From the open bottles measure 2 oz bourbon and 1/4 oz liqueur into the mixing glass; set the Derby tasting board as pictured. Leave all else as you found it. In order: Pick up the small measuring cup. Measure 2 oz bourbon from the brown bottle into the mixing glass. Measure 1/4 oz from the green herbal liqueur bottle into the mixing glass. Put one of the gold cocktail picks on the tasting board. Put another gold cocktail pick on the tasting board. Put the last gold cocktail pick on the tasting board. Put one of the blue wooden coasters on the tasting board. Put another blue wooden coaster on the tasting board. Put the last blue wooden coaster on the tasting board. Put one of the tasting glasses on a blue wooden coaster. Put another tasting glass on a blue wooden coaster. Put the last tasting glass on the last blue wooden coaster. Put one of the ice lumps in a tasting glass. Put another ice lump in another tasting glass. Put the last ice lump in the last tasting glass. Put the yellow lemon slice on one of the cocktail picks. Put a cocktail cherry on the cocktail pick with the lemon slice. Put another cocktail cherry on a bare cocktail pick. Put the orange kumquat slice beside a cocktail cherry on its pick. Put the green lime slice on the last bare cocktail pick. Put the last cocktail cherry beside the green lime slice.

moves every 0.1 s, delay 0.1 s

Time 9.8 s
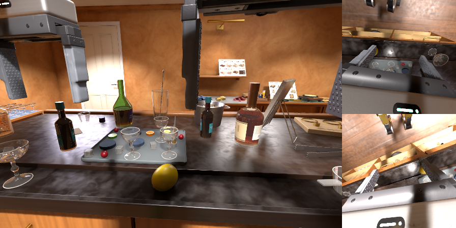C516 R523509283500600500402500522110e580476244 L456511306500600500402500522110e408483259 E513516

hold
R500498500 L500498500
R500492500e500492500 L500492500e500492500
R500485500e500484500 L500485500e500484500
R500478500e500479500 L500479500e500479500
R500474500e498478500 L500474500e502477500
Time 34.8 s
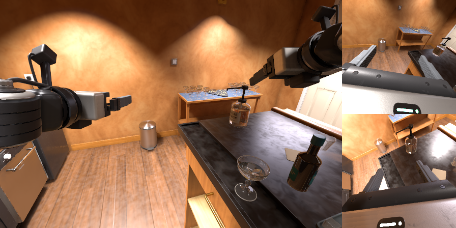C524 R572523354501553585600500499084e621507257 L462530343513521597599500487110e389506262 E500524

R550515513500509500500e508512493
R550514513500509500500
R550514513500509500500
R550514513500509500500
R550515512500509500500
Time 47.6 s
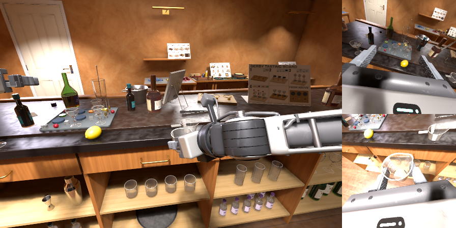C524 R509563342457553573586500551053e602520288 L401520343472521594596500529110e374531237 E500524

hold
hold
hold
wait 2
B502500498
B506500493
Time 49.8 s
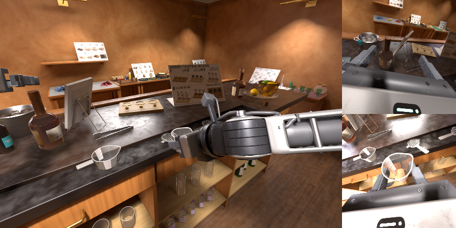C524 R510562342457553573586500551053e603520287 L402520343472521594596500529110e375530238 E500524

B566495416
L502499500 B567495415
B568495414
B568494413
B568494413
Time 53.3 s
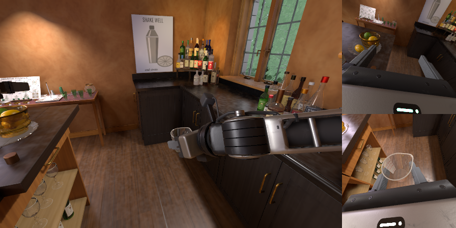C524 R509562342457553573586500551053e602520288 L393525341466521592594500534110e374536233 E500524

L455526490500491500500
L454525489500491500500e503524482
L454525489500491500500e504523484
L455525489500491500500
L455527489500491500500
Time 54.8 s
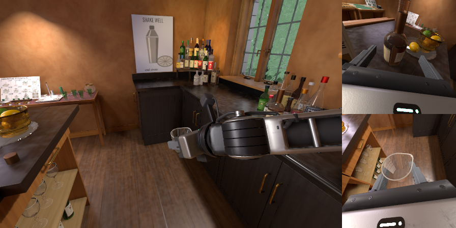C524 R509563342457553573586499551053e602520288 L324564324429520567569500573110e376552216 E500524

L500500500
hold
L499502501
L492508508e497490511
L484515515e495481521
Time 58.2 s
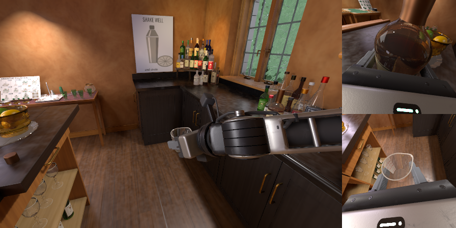C524 R509563342457554573586499551053e602520287 L317568345432518571573508568092e375538240 E500524

L558494504498509510500
L558495504498510510500
L558495504498510509500
L558495503498509509500
L558495503498509509500
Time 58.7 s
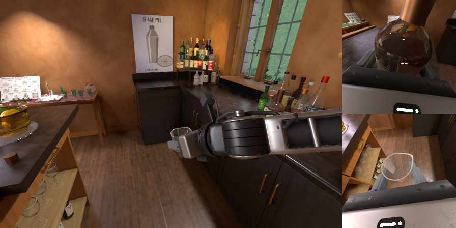C524 R509563342457554573586499551053e602520287 L347567346442512581580524554092e374540233 E500524

L558494504498509510500
L559494504498509510500
L559495503498510509500
L559495502498510509500
L559495503498509509500
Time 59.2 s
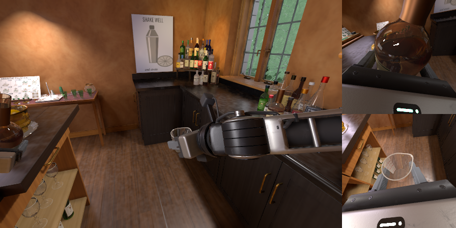C524 R509563342457554573586499551053e602520287 L376567348454508588583541539092e374540235 E500524

L559495503498509509500
Re500501500 L559495503499509509500e505494527
L559496502498509509500e507492530
L558496502498509509500e509494532
L558498502498509509500e511495533
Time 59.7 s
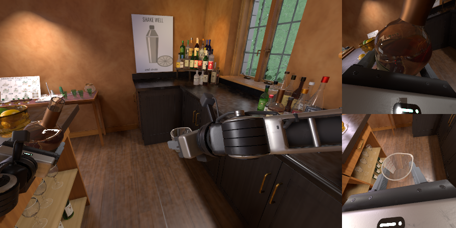C524 R509563342457554573586499551053e602520287 L407566349467507594579556524092e376537248 E500524

L557497502498509509500e515494536
L557497501497509509500e517492536
L557497501497509509500e521493537
L558498501498509509500e524494538
L557498501498509509500e528495537
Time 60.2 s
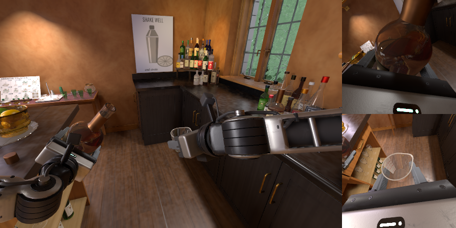C524 R509562342457554573586499551053e602520287 L437566350482508598571570508092e385534267 E500524

L557498501498509508500e531493536
L556499500497509509500
L553497501498509509500
L547497500498508509500
L528495500500505512500
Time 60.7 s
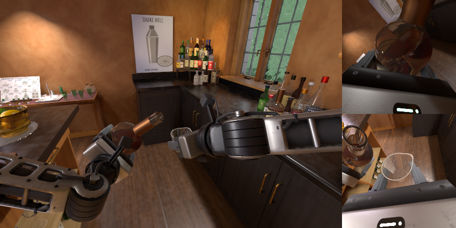C524 R509563342457554573586500551053e602520287 L466566351496511599559581494092e401532286 E500524

L509491501501503514500
L496489501502501514500
L493487501503500513500
L494488500502500511500
L496487500502500508500
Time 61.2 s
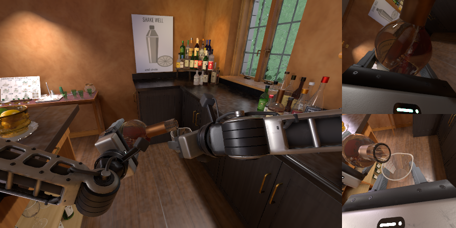C524 R509563342457554573586500551053e602520287 L470563352497508600537593494092e407527289 E500524

L497489499502500506500
L498491500501500505500
L499491500501500504500
L499492500501500504500
hold
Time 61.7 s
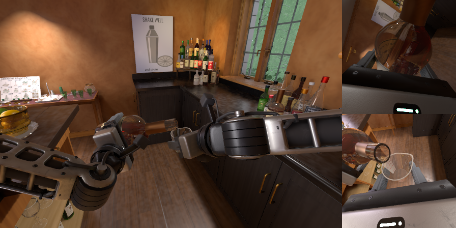C524 R509563342457554573586500551053e602520287 L468558352497506600527596495092e406523288 E500524

L500496499
hold
hold
hold
hold
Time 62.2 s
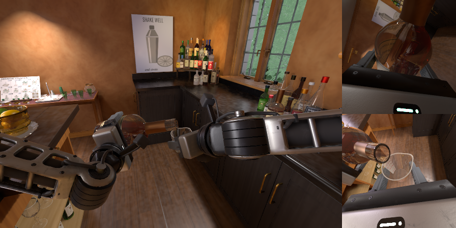C524 R509563342457554573586500551053e602520287 L468558352497506600526596495092e406522288 E500524

hold
hold
hold
hold
hold
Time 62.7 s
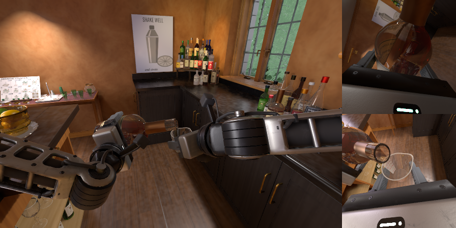C524 R509563342457554573586500551053e602520287 L468558352497506600526596495092e406522288 E500524

hold
L501497500501500501500
L501496501
L501495501501499501500
L500495500500500501500
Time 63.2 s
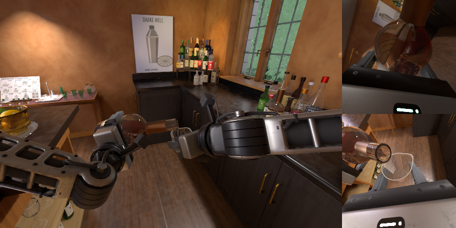C524 R509563342457554573586500551053e602520287 L468557353497505600525597496092e406522288 E500524

L500495499500500502500
L499495499
L500496499501500501500
L500496500501500501500
L500496499501500502500
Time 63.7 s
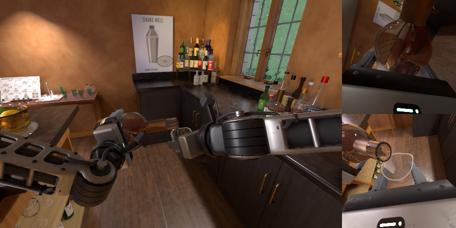C524 R509563342457554573586500551053e602520287 L468556353496505600523597496092e406521288 E500524

L500495499
L500496499
hold
hold
hold
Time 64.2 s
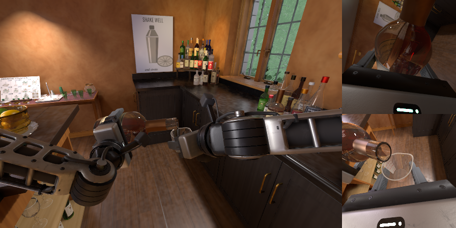C524 R509563342457554573586500551053e602520287 L468555353496504600521598497092e406521288 E500524

L500497499500500501500
L500496499
L500495499501500502500
hold
L500497500
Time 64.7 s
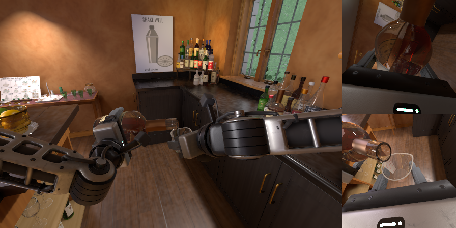C524 R509563342457554573586500551053e602520287 L468555353496504600519598497092e406520287 E500524

Le503496500
hold
hold
hold
hold
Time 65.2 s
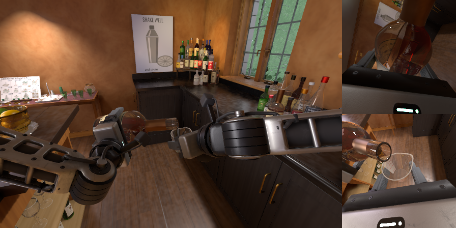C524 R509563342457554573586500551053e602520287 L468555353496504600519598497092e407519287 E500524

L501497499
hold
hold
hold
hold
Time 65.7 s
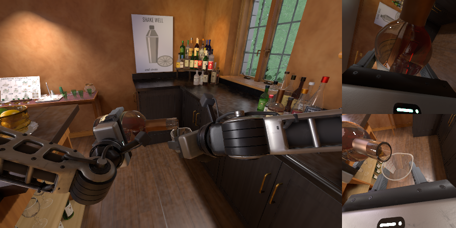C524 R509563342457554573586500551053e602520287 L468554353496504600519598497092e407519287 E500524

L500497499500500501500
L500496499
L500495499501500501500
L500495499501500502500
L500495500
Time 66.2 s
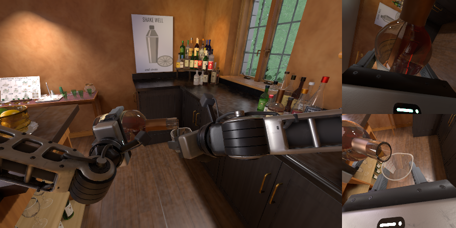C524 R509563342457554573586500551053e602520287 L468554353496503600517598497092e407518287 E500524

L500496500501500501500
hold
L500498499
L500497499500500500500
hold
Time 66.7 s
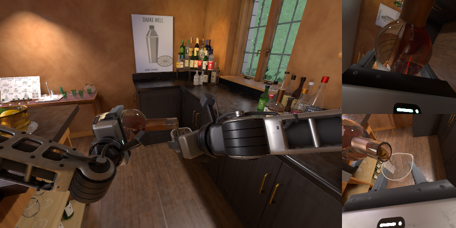C524 R509563342457554573586500551053e602520287 L468553353496503600516599498092e407518287 E500524

hold
hold
hold
L500498499
hold
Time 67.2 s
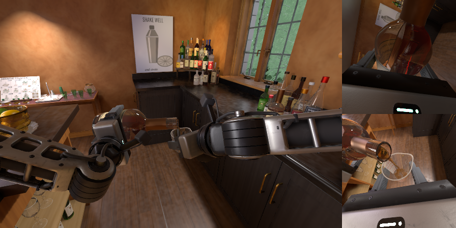C524 R509563342457554573586500551053e602520287 L468553353496503600515599498092e407518287 E500524

hold
hold
hold
hold
hold
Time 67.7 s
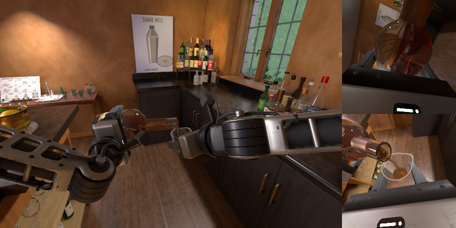C524 R509563342457554573586500551053e602520287 L468553353496503600515599498092e407518287 E500524

hold
hold
hold
hold
L500497499500500501500
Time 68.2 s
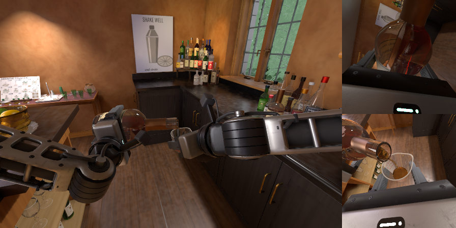C524 R509563342457554573586500551053e602520287 L468553353496503600515599498092e407518287 E500524

L500496499
hold
hold
hold
hold
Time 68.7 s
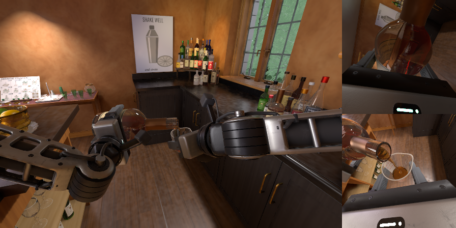C524 R509563342457554573586500551053e602520287 L468553353496503600514599497092e407517287 E500524

hold
hold
hold
hold
hold
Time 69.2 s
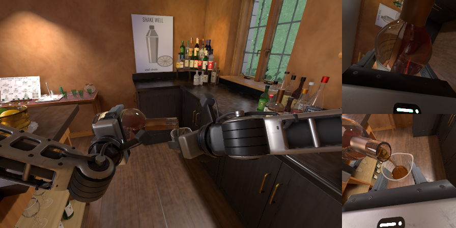C524 R509563342457554573586500551053e602520287 L468552353496503600515599497092e407517287 E500524

hold
hold
hold
hold
hold
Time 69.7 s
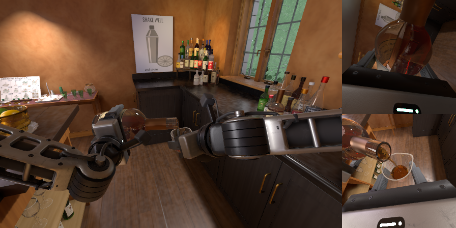C524 R509563342457554573586500551053e602520287 L468552353496503600515599497092e407517287 E500524

hold
hold
hold
hold
hold
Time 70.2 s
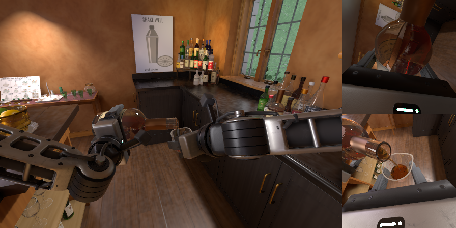C524 R509563342457554573586500551053e602520287 L468552353496503600515599497092e407517287 E500524

hold
hold
hold
hold
hold
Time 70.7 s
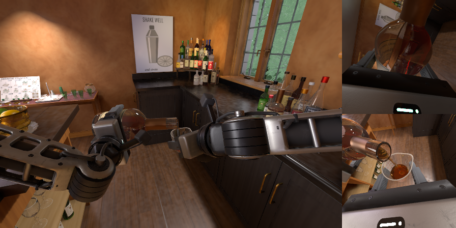C524 R509563342457554573586500551053e602520287 L468552353496503600515599497092e407517287 E500524

L501497499501500501500
L500496499
hold
hold
hold
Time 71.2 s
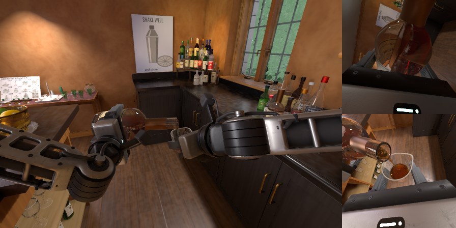C524 R509563342457554573586500551053e602520287 L468552353496503600514599498092e407517287 E500524

L501498500
hold
hold
hold
hold
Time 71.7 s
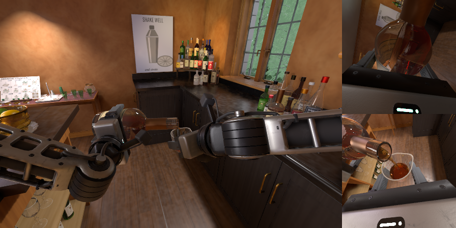C524 R509563342457554573586500551053e602520287 L468552353496503600514599498092e407517287 E500524

hold
hold
hold
hold
hold
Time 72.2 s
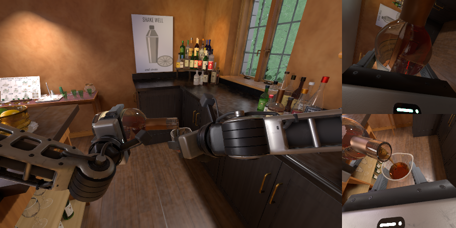C524 R509563342457554573586500551054e602520287 L468552353496503600514599498092e407517287 E500524

hold
hold
hold
L500497499
L500496499500500501500
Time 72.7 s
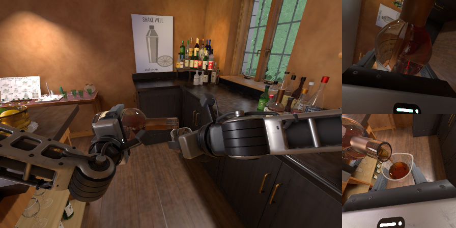C524 R509563342457554573586500551054e602520287 L468552353496503600514599498092e407517287 E500524

hold
hold
L500498499501500500500
hold
hold
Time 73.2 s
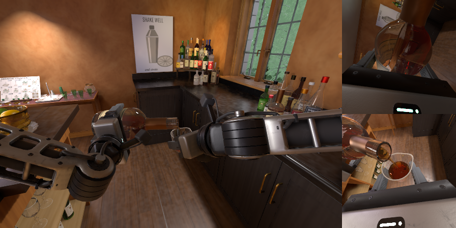C524 R509563342457554573586500551054e602520287 L468552353496502600513599498092e407517287 E500524

hold
hold
hold
hold
hold
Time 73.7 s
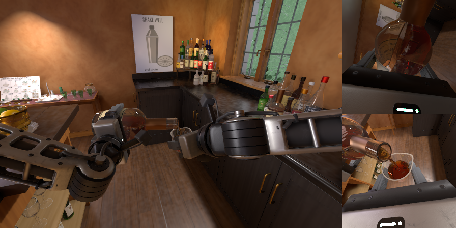C524 R509563342457554573586500551054e602520287 L468552353496502600513599498092e407517287 E500524

hold
hold
hold
hold
hold
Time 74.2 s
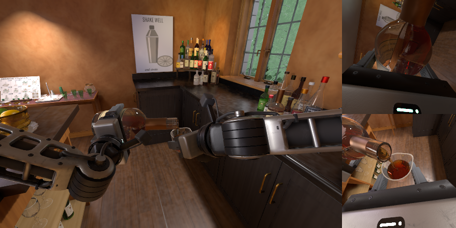C524 R509563342457554573586500551054e602520287 L468552353496502600513599498092e407517287 E500524

hold
hold
hold
hold
hold
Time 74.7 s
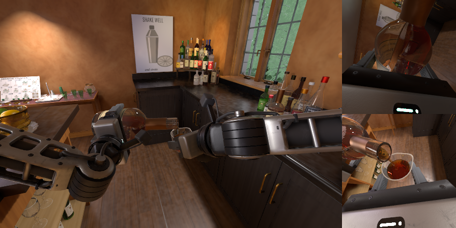C524 R509563342457554573586500551054e602520287 L468552353496502600513599498092e407517287 E500524

hold
hold
hold
L500499499500500499500
L501505499499500495500
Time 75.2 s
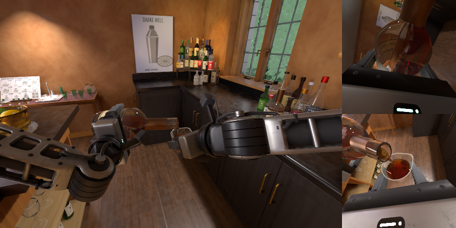C524 R509563342457554573586500551054e602520287 L468552353496502600513599498092e407517287 E500524

L502511499499500491500
L501508499499500493500
hold
L500497499
hold
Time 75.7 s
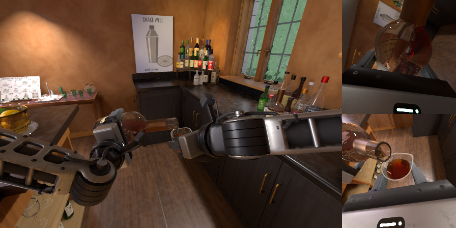C524 R509563342457554573586500551054e602520287 L468555353496505600522598496092e407520288 E500524

hold
hold
hold
hold
hold
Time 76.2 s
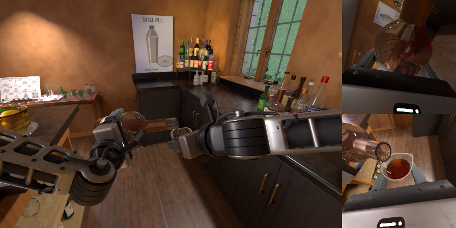C524 R509563342457554573586500551054e602520287 L468555353496505600521598496092e407520287 E500524

hold
hold
hold
hold
hold
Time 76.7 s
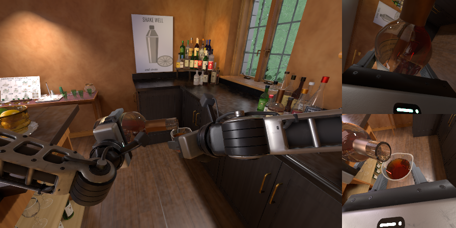C524 R509563342457554573586500551054e602520287 L468555353496505600521598496092e407520287 E500524

hold
hold
hold
hold
L503508499499500493500
